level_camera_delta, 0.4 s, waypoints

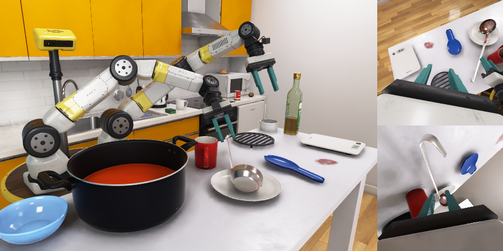R 142 300 955, 22 59 -78, 94 -35 1, 32. L 322 148 1101, 26 86 -45, -96 20 -17, 50. Camera 1408, 0 26 96, 100 -1 0

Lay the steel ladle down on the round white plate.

R494448520501500499519 L500501499
